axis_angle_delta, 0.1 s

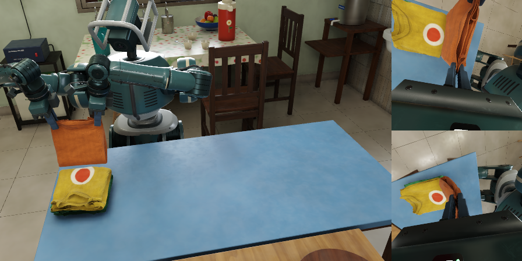R 346 -233 1034, -23 8 -97, -97 -6 23, 8. L 341 -94 1034, -20 -23 -95, -97 -7 22, 7. Base. Camera 1337 197 1578, -86 3 -52, 5 100 -4

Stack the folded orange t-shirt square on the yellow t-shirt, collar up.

right position: 0.4 0.1 -1.0; rotation: -0.07 0.96 -0.28 1.8; gripper: 0.4
left position: 0.4 0.0 -1.1; rotation: -0.09 0.96 -0.26 1.9; gripper: 0.5
base: 0.0 0.0 0.0
